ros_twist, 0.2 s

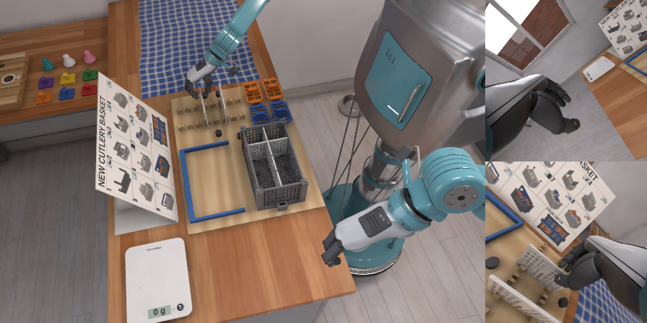R 579 -359 102, 5 -1 -100, 99 -14 5, 17, tips 16 31 125, 21 62 126, 4 63 125. L 480 391 393, 0 0 -100, -100 1 0, 40, tips 15 -19 124, 21 -74 125, 4 -74 125. Base. Camera 706 564 1027, -15 -54 -83, -94 34 -5

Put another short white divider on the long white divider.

right_twist: {linear: {x: 0.004, y: -0.002, z: -0.033}, angular: {x: 0.00, y: 0.00, z: 0.00}}
right_gripper: {position: 0.017}
right_thumb: {thumb_x: 0.000, thumb_y: 0.000, thumb_z: 0.000}
right_index: {index_x: 0.000, index_y: 0.000, index_z: 0.000}
right_middle: {middle_x: 0.000, middle_y: 0.000, middle_z: 0.000}
left_twist: {linear: {x: 0.000, y: 0.000, z: 0.000}, angular: {x: 0.00, y: 0.00, z: 0.00}}
left_gripper: {position: 0.040}
left_thumb: {thumb_x: 0.000, thumb_y: 0.000, thumb_z: 0.000}
left_index: {index_x: 0.000, index_y: 0.000, index_z: 0.000}
left_middle: {middle_x: 0.000, middle_y: 0.000, middle_z: 0.000}
cmd_vel: {linear: {x: 0.000, y: 0.000}, angular: {z: 0.00}}
